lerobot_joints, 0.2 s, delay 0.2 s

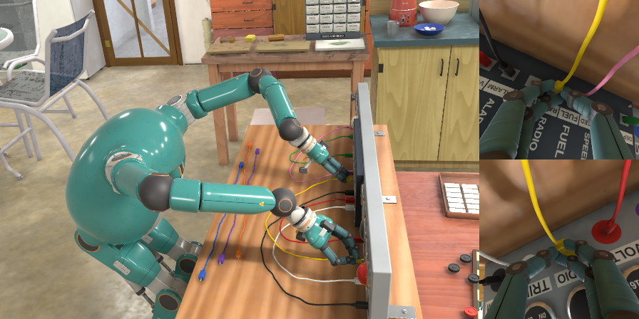R joints 137 80 -113 79 92 -33 -38, 765 -366 881, 72 7 -69, 20 93 30, 0, tips 0 -9 145, 12 14 147, -12 0 143. L joints 140 44 -102 87 64 -63 19, 719 37 881, 72 3 -69, -31 91 -28, 0, tips 0 10 145, 12 -13 146, -12 0 143. Torso joints 299. Base. Camera 800 -1381 1717, -25 84 -47, 97 24 -8
{"right_j1.pos": 136.9, "right_j2.pos": 80.0, "right_j3.pos": -113.0, "right_j4.pos": 78.8, "right_j5.pos": 92.1, "right_j6.pos": -33.0, "right_j7.pos": -37.6, "right_grip.pos": 0, "right_thumb_x.pos": 0.0, "right_thumb_y.pos": -9.3, "right_thumb_z.pos": 145.0, "right_index_x.pos": 11.5, "right_index_y.pos": 13.8, "right_index_z.pos": 147.4, "right_middle_x.pos": -11.5, "right_middle_y.pos": 0.1, "right_middle_z.pos": 143.3, "left_j1.pos": 140.2, "left_j2.pos": 44.4, "left_j3.pos": -102.4, "left_j4.pos": 86.7, "left_j5.pos": 63.9, "left_j6.pos": -63.3, "left_j7.pos": 19.4, "left_grip.pos": 0, "left_thumb_x.pos": 0.0, "left_thumb_y.pos": 10.0, "left_thumb_z.pos": 145.4, "left_index_x.pos": 11.5, "left_index_y.pos": -13.3, "left_index_z.pos": 146.3, "left_middle_x.pos": -11.5, "left_middle_y.pos": 0.1, "left_middle_z.pos": 143.1, "t1.pos": 299.1, "forward.pos": 0.0, "left.pos": 0.0, "turn_left.pos": 0.0}

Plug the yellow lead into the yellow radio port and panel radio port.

{"right_j1.pos": 135.6, "right_j2.pos": 78.3, "right_j3.pos": -112.2, "right_j4.pos": 76.0, "right_j5.pos": 93.7, "right_j6.pos": -32.8, "right_j7.pos": -39.2, "right_grip.pos": 0, "right_thumb_x.pos": 0.0, "right_thumb_y.pos": 2.1, "right_thumb_z.pos": 140.5, "right_index_x.pos": 11.5, "right_index_y.pos": -3.0, "right_index_z.pos": 140.7, "right_middle_x.pos": -11.5, "right_middle_y.pos": -1.9, "right_middle_z.pos": 142.8, "left_j1.pos": 139.5, "left_j2.pos": 43.8, "left_j3.pos": -102.3, "left_j4.pos": 84.3, "left_j5.pos": 64.0, "left_j6.pos": -62.3, "left_j7.pos": 18.0, "left_grip.pos": 0, "left_thumb_x.pos": 0.0, "left_thumb_y.pos": -3.0, "left_thumb_z.pos": 139.4, "left_index_x.pos": 11.5, "left_index_y.pos": 2.4, "left_index_z.pos": 139.6, "left_middle_x.pos": -11.5, "left_middle_y.pos": 3.6, "left_middle_z.pos": 141.6, "t1.pos": 299.1, "forward.pos": -0.2, "left.pos": 0.0, "turn_left.pos": 0.0}
